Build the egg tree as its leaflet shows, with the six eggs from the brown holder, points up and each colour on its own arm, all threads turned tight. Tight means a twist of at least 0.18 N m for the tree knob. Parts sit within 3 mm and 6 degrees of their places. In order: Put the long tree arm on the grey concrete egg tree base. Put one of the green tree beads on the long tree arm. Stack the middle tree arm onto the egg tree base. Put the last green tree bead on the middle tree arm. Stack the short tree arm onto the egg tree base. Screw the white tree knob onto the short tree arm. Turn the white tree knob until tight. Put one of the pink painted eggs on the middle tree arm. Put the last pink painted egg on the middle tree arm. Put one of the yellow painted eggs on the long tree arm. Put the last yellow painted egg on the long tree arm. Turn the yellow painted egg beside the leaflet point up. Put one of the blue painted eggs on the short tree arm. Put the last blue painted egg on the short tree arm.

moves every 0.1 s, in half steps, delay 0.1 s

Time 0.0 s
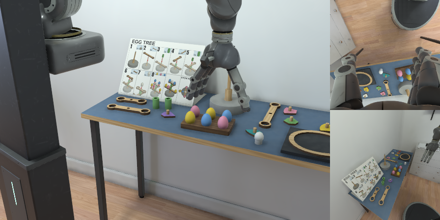C523 R542599514500600500424500565152t500408676i530590678m500590678r470590678e485449506

hold
B504500500
B515500500
B529500500
B542500500
B551500501
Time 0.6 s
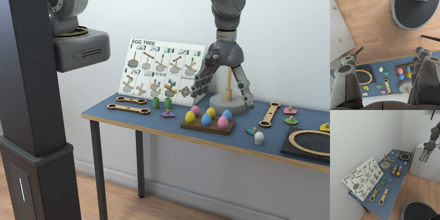C523 R547599520500600500424500565152t500408676i530590678m500590678r470590678e489449510

B557500501
B559500500
B558500500
B552500500
B543500501
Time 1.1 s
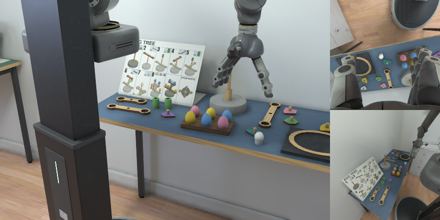C523 R568599545500600500424500565152t500408676i530590678m500590678r470590678e509449534

B530500500
B516500500
hold
hold
hold
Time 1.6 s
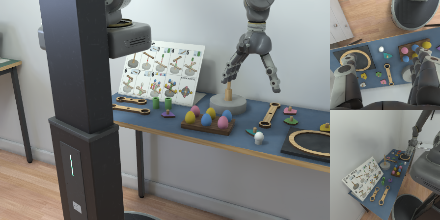C523 R575599553500600500424500565152t500408676i530590678m500590678r470590678e519449545

hold
hold
hold
hold
R505496508t500508500i500492500m500492500r500492500
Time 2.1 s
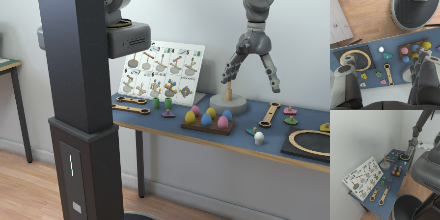C523 R575599553500600500424500565152t500408676i530590678m500590678r470590678e518449544

R510492518t500512500i500488500m500488500r500488500
R517500529500498500500i500489500m500489500r500489500
R522512540500496500500t500509499i500490499m500490499r500490499
R529522549500496500500t500507499i500489499m500489499r500489499
R533530556500496500500t500507500i500489500m500489500r500489500
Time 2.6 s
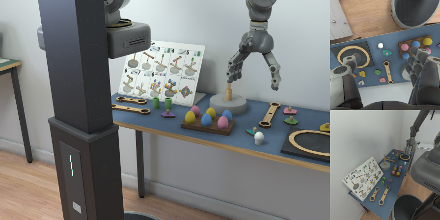C523 R579600560500600500423500564130t500421676i530574678m500574678r470574678e521451547

R534536559500494500500t500507500i500488500m500488500r500488500
R534538559500494500500t500507500i500488500m500488500r500488500
R534536559501494498500t500508500i500488500m500488500r500488500
R532536558501492498500t500509499i500488500m500488500r500488500
R533538556501492498500t500509499i500488500m500488500r500488500
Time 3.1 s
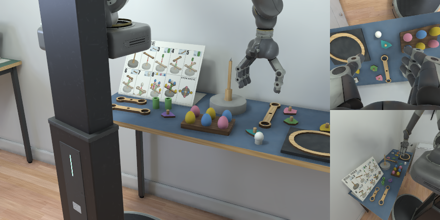C523 R589610576499600500420500560102t500431676i530556678m500556678r470556678e531461555

R533538556501492498500t500510500i500488500m500488500r500488500
R534538559500492500500t500511500i500488500m500488500r500488500
R534538559498492499500t500511500i500488500m500488500r500488500
R532538558499492497500t500511500i500488500m500488500r500488500
R532538558501494498500t500512500i500495500m500495500r500495500
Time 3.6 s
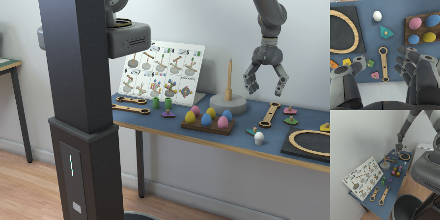C523 R598621592499600499415500553069t500446676i530538678m500538678r470538678e540475565

R533538556501494498500t500512500i500495500m500495500r500495500
R533540556501492498500t500512500i500497500m500497500r500497500
R532540558501492498500t500512500
R533540556501494498500t500502500i500498500m500498500r500498500
R532540555501494498500t500507498i500495499m500495499r500495499
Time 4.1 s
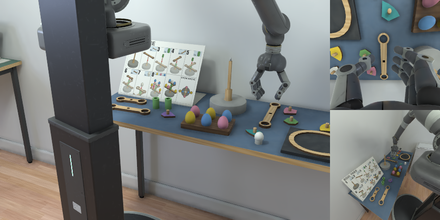C523 R608631608500600500412500547047t500462676i530532678m500532678r470532678e546490574

R531540552t500502500i500499500m500499500r500499500
R527536547501496498500t500508498i500497499m500497499r500497499
R522534540t500502500i500502500m500502500r500502500
R517532529501498498500t500502500i500499500m500499500r500499500
R512528522500498500500t500500501i500502501m500502501r500502501
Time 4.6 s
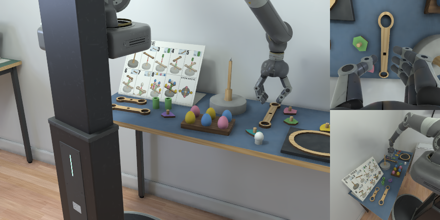C523 R615642621500600500410500544039t500467675i530529677m500529677r470529677e549508582

R509522513
R502518504
R500512500i500501500m500501500r500501500
hold
hold
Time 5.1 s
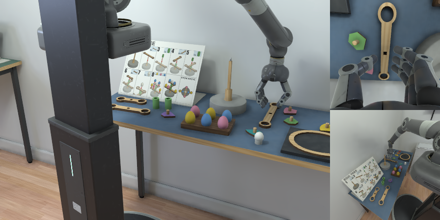C523 R617647623499600500410500543040t500467676i530531678m500531678r470531678e549516585

hold
hold
R500512500
R500526500
R499540502
R502544504
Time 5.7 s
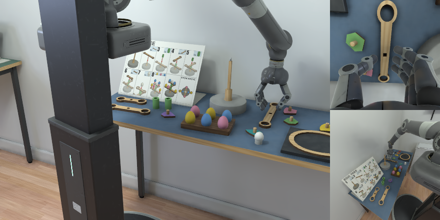C523 R617651623499600500410499544041t500467676i530531678m500531678r470531678e550519585

R501542503
R502530501
R500516500
hold
hold
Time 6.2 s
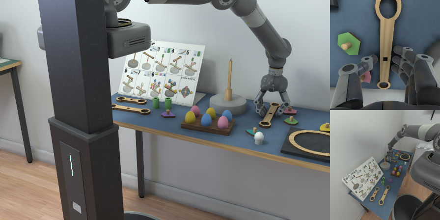C523 R617658623500600500410500543041t500467676i530531678m500531678r470531678e549528586

Rt500508500i500491500m500492500r500492500
Rt500501500i500499500m500499500r500499500
Rt500504499i500498499m500498499r500498499
R498506499t500508498i500497499m500496499r500496499
Ri500496499
R497504501500500500500
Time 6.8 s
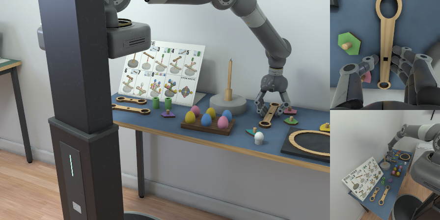C523 R617658623500600500410500543033t500471675i530527677m500527677r470527677e549528586

Rt500504499i500497500m500497500r500497500
Rt500504499i500497500
Rm500497500
Rr500497499
Ri500497499
Rt500505499
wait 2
Rm500496499r500497500
hold
Ri500497500
hold
R502504497498498499500
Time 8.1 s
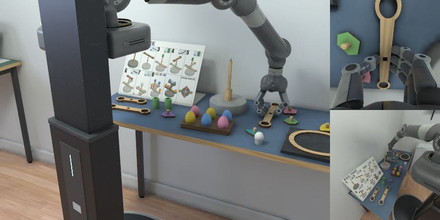C523 R617658624500600500410500543026t500475675i530525677m500525677r470525678e549528586

R505504496498492499500
R509504494500486500500
R513504491500482500500
R514504490498480499500
R510504492498484499500
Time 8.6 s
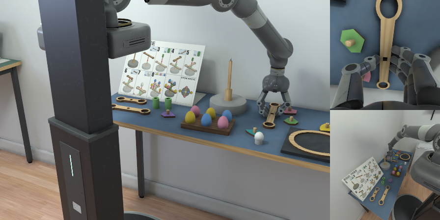C523 R619658623500600500406500533026t500475675i530525678m500524677r470524678e549529585

R508504495501490498500
hold
hold
R501504498498498499500
hold
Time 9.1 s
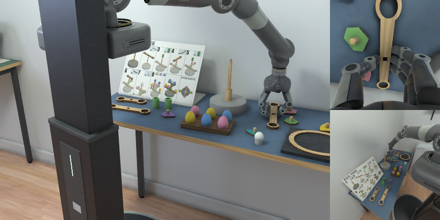C523 R620658622500600500404500528026t500475675i530525678m500524677r470524678e550531585

hold
Rt500503500i500498500m500498500r500498500
Rt500501500i500500501m500500501r500500501
Rt500499500i500502500m500502500r500502500
Rt500497500i500503500m500503500r500503500
Rt500496500i500504500m500504500r500504500
Rt500496500i500505500m500504500r500505500
Ri500505500m500505500r500505500
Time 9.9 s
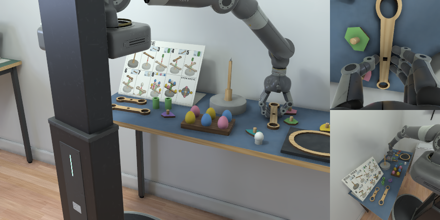C523 R620658622500600500404500527030t500473675i530526678m500526678r470526678e549531585

Ri500505500r500505500
R498498499t500498500m500504500
R498484499i500503501r500503501
R500466500i500501501m500501500
R500456500t500498500i500499500m500499500r500500501
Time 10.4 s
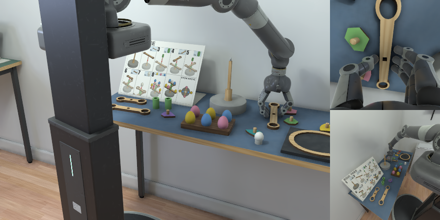C523 R620657622500600500404500527039t500470675i530532678m500531677r470531678e550529585

R498464499r500499500
R500482500i500499500
R500496500t500499501m500500501
hold
hold
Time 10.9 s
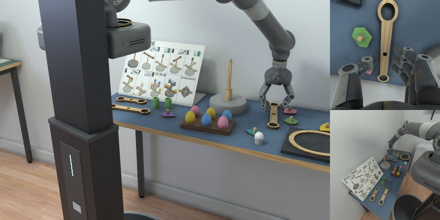C523 R620650622500600500404500527040t500467676i530531678m500531678r470531678e550522584

Rt500498500i500502501m500501500r500502500
Rt500488504i500515503m500511503r500515503
Rt500467506i500543504m500532505r500543504
Rt500453503i500573489m500543502r500573490
Rt500454497i500568482m500542497r500568482
Rt500468494i500544481m500531495r500544481
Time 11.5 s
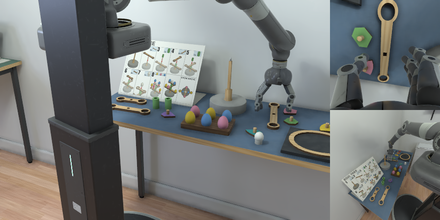C523 R620650622500600500404500527110t500433682i530587679m500566683r470587679e550522584

Ri500519488m500518496
Rt500491497i500513489r500514489
Ri500510492
R500494500500502500500t500503499m500495500
R500480500500506500500t500511500m500488500
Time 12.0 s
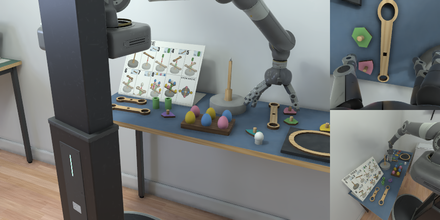C523 R620650622500600500404500527152t500408676i530624657m500590678r470623658e550522584

R500468500500516500500
R501464498500536500500t500510499m500490499
R498470499500554500500t500508499m500490499
R500474500500562500500t500507499m500489499
R499478502500562500500t500506500m500488500
